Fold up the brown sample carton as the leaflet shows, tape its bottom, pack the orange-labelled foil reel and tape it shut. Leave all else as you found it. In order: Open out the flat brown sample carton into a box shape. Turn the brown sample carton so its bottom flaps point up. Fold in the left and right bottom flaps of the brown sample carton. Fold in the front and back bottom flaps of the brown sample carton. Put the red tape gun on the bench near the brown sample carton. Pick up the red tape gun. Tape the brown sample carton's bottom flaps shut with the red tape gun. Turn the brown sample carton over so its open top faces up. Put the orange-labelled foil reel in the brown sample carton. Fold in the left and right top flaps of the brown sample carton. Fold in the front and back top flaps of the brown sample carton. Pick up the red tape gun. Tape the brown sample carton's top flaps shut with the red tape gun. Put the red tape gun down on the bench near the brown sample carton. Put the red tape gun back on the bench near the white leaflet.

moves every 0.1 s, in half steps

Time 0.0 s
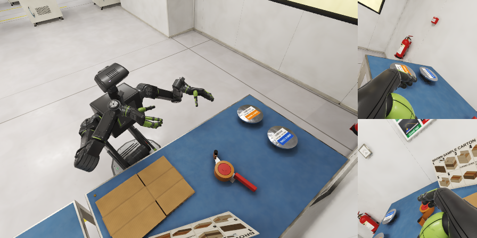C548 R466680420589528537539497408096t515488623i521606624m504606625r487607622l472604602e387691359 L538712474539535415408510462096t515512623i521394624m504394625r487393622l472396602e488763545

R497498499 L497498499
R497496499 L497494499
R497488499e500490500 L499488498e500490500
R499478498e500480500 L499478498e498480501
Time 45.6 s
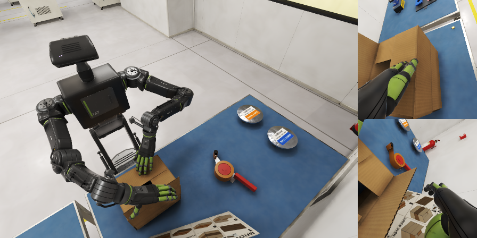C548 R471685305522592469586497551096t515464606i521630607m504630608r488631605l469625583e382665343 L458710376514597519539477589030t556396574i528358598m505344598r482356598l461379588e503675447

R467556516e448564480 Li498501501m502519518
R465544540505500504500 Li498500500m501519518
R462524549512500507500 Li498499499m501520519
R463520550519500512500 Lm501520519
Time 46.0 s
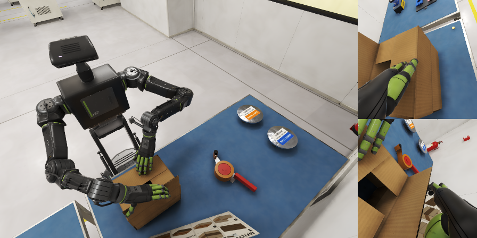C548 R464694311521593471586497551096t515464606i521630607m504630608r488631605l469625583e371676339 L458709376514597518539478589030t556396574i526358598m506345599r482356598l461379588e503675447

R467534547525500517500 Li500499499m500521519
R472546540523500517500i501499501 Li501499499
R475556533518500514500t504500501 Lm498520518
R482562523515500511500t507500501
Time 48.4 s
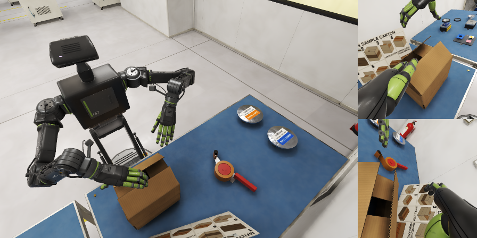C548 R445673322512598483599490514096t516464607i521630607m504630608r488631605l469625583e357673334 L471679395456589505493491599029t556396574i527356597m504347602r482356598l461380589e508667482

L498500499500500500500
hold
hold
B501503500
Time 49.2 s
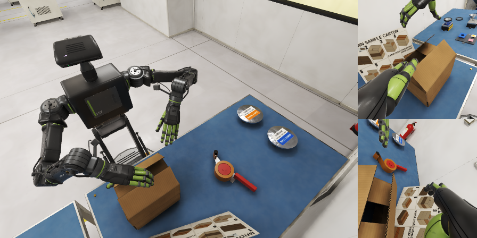C548 R452673323513598483598490515096t516464607i521630607m504630608r488631605l469625583e366673336 L478679397456590505492491599029t556396574i527356597m504347602r482356598l461380589e516667485

B516541505
B518547506
B519552507
B520555508
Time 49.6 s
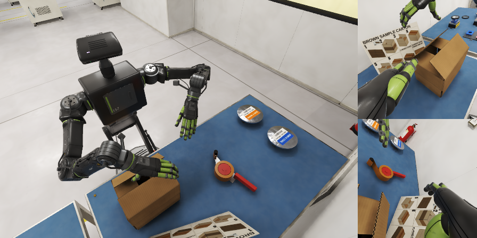C548 R476673330513598484598490517096t516464607i521630607m504630608r488631605l469625583e389674341 L500679404455589504490491599029t556396574i527356597m504347602r482356598l461380589e536667493

B522558508
B523559508
B523561508
B522560508
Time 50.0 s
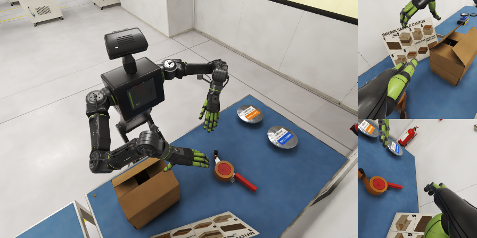C548 R507673340513598484598490519096t516464607i521630607m504630608r488631605l469625583e418674348 L529679415455589503488491599029t556396574i527356597m504347602r482356598l461380589e562667504

B522558508
R495496502 B520554507
B519551507
B517546506
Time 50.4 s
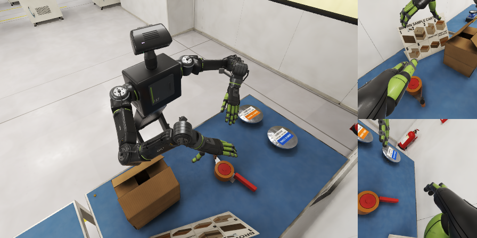C548 R534673350513598484597490522096t516464607i521630607m504630608r488631605l469625583e445674356 L555679425455589502485491599029t556396574i527356597m504347602r482356598l461380589e585667515

B515540505
B512532504
B510525504
B507517502
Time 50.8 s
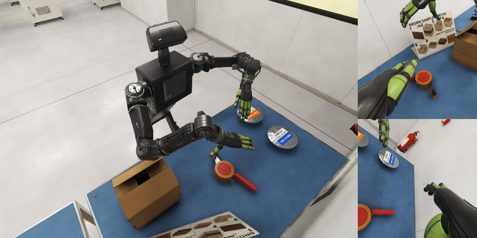C548 R551673356513598484597491523096t516464607i521630607m504630608r488631605l469625583e462674361 L571679432455589501484491598029t556396574i527356597m504347602r482356598l461380589e600667522

B503508501
hold
hold
hold
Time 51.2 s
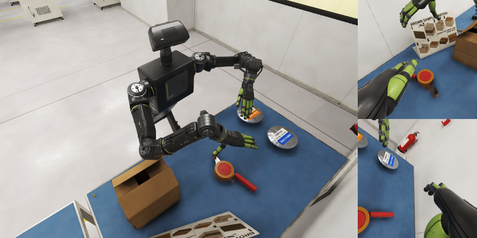C548 R553673357514598484597490523096t516464607i521630607m504630608r488631605l469625583e464674361 L572679432455589501484491598029t556396574i527356597m504347602r482356598l461380589e602667523

hold
hold
hold
R497498501
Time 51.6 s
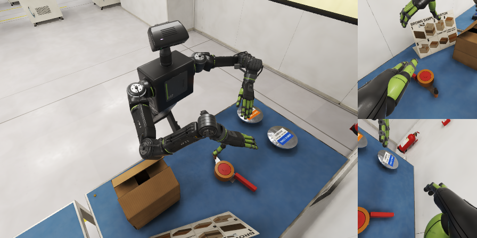C548 R553673357513598484597490523096t516464607i521630607m504630608r488631605l469625583e465674361 L573679432455589501484491598029t556396574i527356597m504347602r482356598l461380589e602667523

hold
hold
R497498501500502500500t499501501i500498502m500499501r500498502l501499501
R502502505502516501500t499508508i500487510m500488510r500487510l503491510
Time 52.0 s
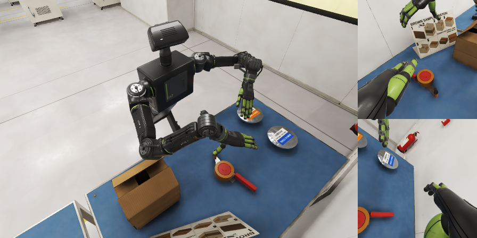C548 R553673357513598484597490522096t516464607i521630607m504630608r488631605l469625584e465674361 L572679432455589501484491598029t556396574i527356597m504347602r482356598l461380589e602667523

R503506511504532502500t499512510i500487510r500487510l503491510
R506510515506546501500t500511508i500491506m500489508r500494505l502492508
R508512515506556501500i500498502m500497502r500496503l501496504
R509514516505558503500t500500499i500498501m500499500
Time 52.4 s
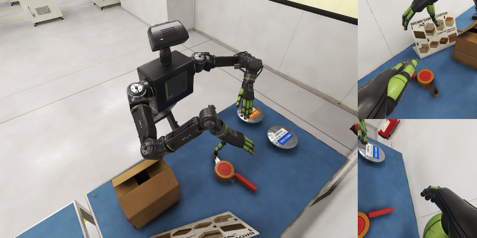C548 R555675359507599485599492490096t515476616i521618616m504618618r488620614l472615594e467674362 L572679432455589501484491598029t556396574i527356597m504347602r482356598l461380589e602667523

R509512516505558503500t500495496m500499501l500499501
R508514515506558501500t500498498i500498501
R508516514506558501500t500501501
R508522514506560501500
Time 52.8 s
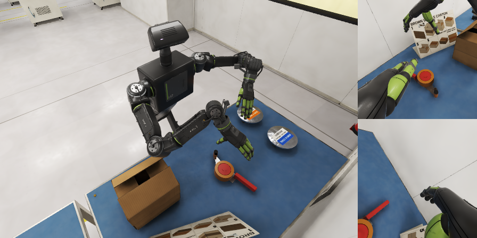C548 R557679363499599488585495448096t515474615i521616618m504617619r488617615l472614595e474674365 L572679432455589501484491598029t556396574i527356597m504347602r482356598l461380589e602667523

R508528515506558501500t500503502i500501499
R506536515506558501500t500509504i500495503m500497501e531490514
R505544512506558501500t500500501i500500501m500499500e521474507
R504550509507558499500t500499500m500501500e519472506
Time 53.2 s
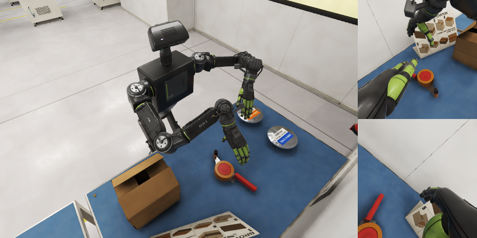C548 R559687366494600495554499416096t515480619i521614619m504615620r488617616l472614595e481672368 L573679432455589501484491598029t556396574i527356597m504347602r482356598l461380589e602667523

R503558511506558497500i500502499e524480511
R503570511506560497500t500499499m500501500e525486513
R503578511506558497500e527492517
R502588508505558496500e528500520
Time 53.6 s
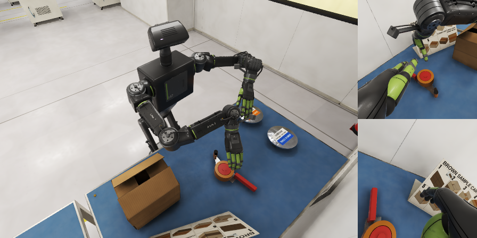C548 R560703368495600502512503401096t515477617i521616618m504617619r488617616l472614595e486669371 L572679432455589501484491598029t556396574i527356597m504347602r482356598l461380589e602667523

R501594507506558494500e529508522
R499596506506560494500e533510527
R501594507505558496500e536510533
R501582507503550495500e532522533
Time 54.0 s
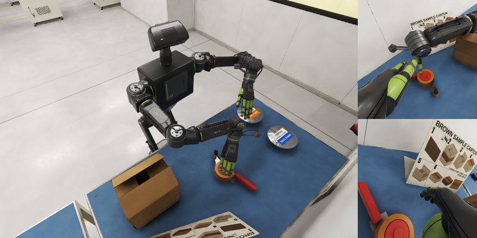C548 R561725370501600507467507406096t515477617i521616618m504617619r488617616l472614595e493671377 L572679432455589501484491598029t556396574i527356597m504347602r482356598l461380589e602667523

R499564506503538495500
R498536504501522498500
R497508501
hold
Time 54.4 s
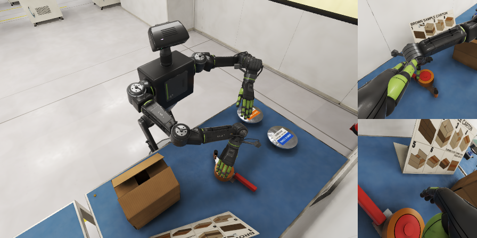C548 R562734371504600507450508414096t515477617i521616618m504617619r488617616l472614595e496676381 L572679432455589501484491598029t556396574i527356597m504347602r482356598l461380589e602667523

hold
hold
hold
R498496499501500498500
hold
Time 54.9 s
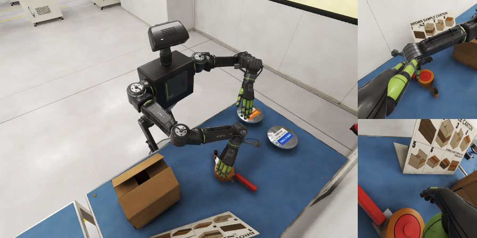C548 R562734370504600508451509413096t515477617i521616618m504617619r488617616l472614595e496676381 L572679432455589501484491598029t556396574i527356597m504347602r482356598l461380589e602667523

R496498498
hold
hold
hold
R494528506
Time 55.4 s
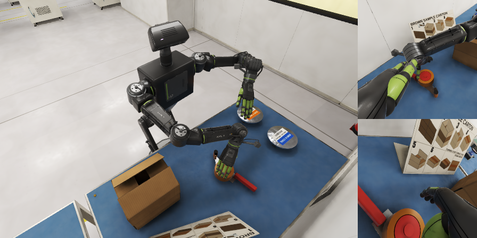C548 R562734370505600508451509413096t515477617i521616618m504617619r488617616l472614595e496676380 L572679432455589501484491598029t556396574i527356597m504347602r482356598l461380589e602667523

R491558509
R492564507
R495552504
R496546503
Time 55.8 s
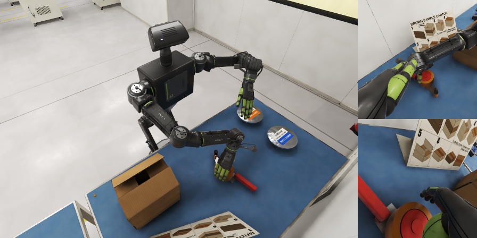C548 R561746371504600508451509413096t515477617i521616618m504617619r488617616l472614595e495683383 L572679432455589501484491598029t556396574i527356597m504347602r482356598l461380589e602667523

R496540503
R497524501
hold
hold
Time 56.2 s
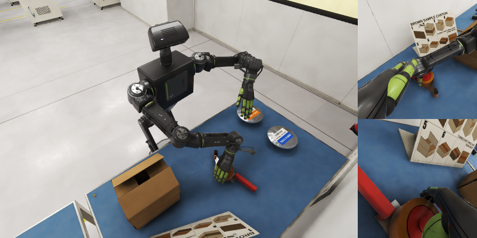C548 R561753372504600508451509413096t515477617i521616618m504617619r488617616l472614595e496686385 L572679432455589501484491598029t556396574i527356597m504347602r482356598l461380589e602667523

hold
Rt500509505i500488507m500487506r500487506l500489508
Rt500512506
Ri500486506m500488505r500488505l500490507
Ri500494502m500489501r500491502l500491505
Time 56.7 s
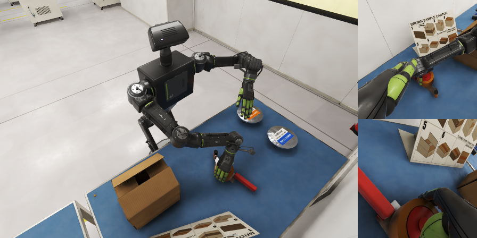C548 R561752371505600508451509414096t515483621i521608623m504605625r488605621l472604603e496685385 L572679432455589501484491598029t556396574i527356597m504347602r482356598l461380589e602667523

R496498503500498500500t500508502m500502500r500497500l500497501
Rt500522505i500492503m500501500
Rt500535505i499486504m500498500l500502499
Rt500535504i499483504m500494500
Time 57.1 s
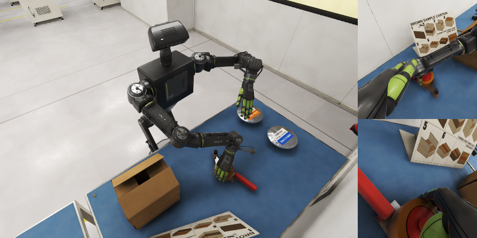C548 R561752372504600508452509413096t515486622i521607624m504605625r488602621l472601604e496685385 L573679432455589501484491598029t556396574i527356597m504347602r482356598l461380589e602667523

Rt500531504i499481505m500493501r500499500
Rm500492501r500494501
R496500498m500491501
Rm500492501r500496501
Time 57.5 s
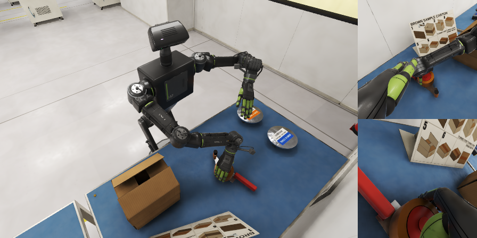C548 R561752372505600508451509413096t515486622i521607624m504605625r487602621l472601604e496685385 L572679432455589501484491598029t556396574i527356597m504347602r482356598l461380589e602667523

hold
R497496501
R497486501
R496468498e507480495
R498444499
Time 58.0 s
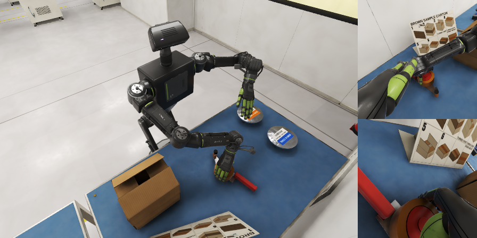C548 R561751372504600508451509413096t515487622i521607624m504605625r487602621l472601604e495684384 L573679432455589501484491598029t556396574i527356597m504347602r482356598l461380589e602667523

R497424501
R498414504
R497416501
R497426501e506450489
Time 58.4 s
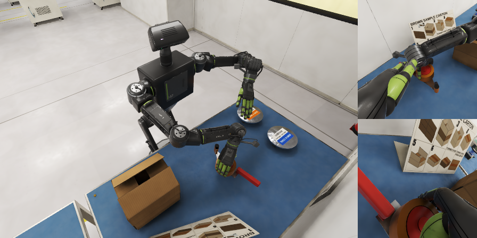C548 R561733372505600507451509413096t515487622i521607624m504605625r487602621l472601604e495676380 L572679432455589501484491598029t556396574i527356597m504347602r482356598l461380589e602667523

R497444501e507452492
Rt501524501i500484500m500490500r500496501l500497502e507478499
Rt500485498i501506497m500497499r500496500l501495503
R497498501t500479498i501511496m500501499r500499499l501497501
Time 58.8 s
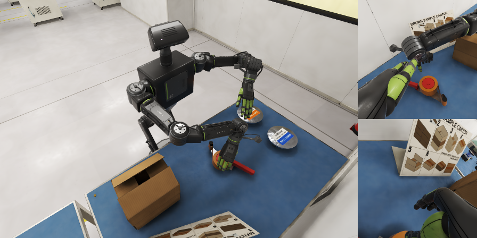C548 R561726372504600507451508413053t516521627i521583629m504594626r488598622l472600605e495670379 L572679432455589501484491598029t556396574i527356597m504347602r482356598l461380589e602667523

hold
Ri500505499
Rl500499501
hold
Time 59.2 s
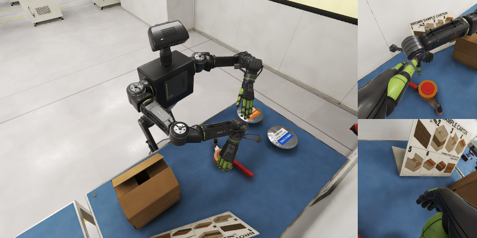C548 R561726372504600507451509413084t515497624i521597625m504597625r488597621l473598606e495670379 L572679432455589501484491598029t556396574i527356597m504347602r482356598l461380589e602667523

Rt500492499i500507500m500507500r500506500l500504498 L502500505
R497500505t500483495i500519493m500517496r500516496l500515491 L519502524
R499502511t499485494i500518492m500516495r500516496e504496505 L537506545
R500504521t500487494i500511494m500513495r500513495e510492507 L549510561
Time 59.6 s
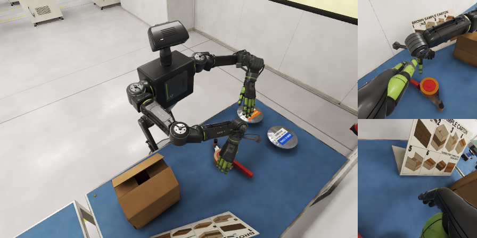C548 R561727373504600508451509413096t515484621i521612622m504611622r487611618l473608600e495670379 L577680437455589501484491598029t556396574i527356597m504347602r482356598l461380589e600667529

R501510532i500507495m500506497r500507497e514496512 L558512570
R503520556500504500500i500502498l499503497 L556514569
R506528574500506500500 L551516562
R507528572 L540514551
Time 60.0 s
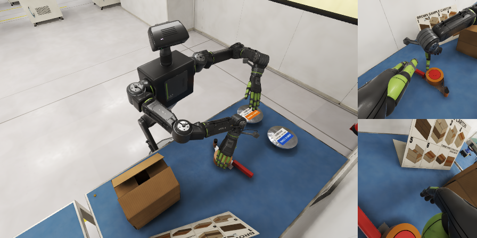C548 R562731384504600507449508414096t515477617i521617617m504617619r487617616l472611597e499672383 L590683452455589501484491598029t556396574i527356597m504347602r482356598l461380589e594662546

R504520555500502500500 L530510537
R501510528l499503497 L513504518
R496502507501502498500
R496498500
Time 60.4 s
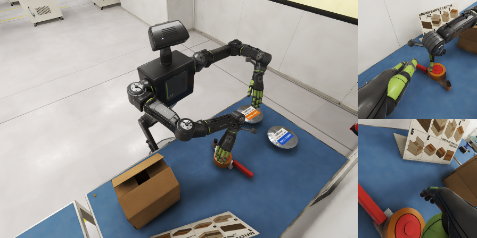C548 R563734392505600507448508415096t515477617i521616618m504617619r487617616l472611597e502674387 L594685457455589501484491598029t556396574i527356597m504347602r482356598l461380589e591660550

hold
hold
hold
hold
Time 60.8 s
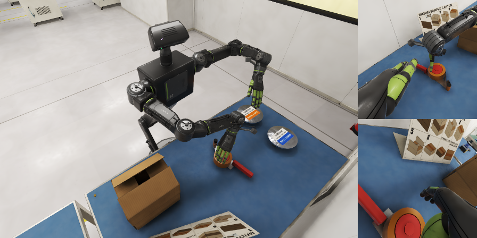C548 R563734392505600507448509415096t515477617i521616618m504617619r487617616l472611597e502674387 L594685457455590501484491598029t556396574i527356597m504347602r482356598l461380589e591660550

hold
R494530503500498500500 L496498500
R490560506
R492564507
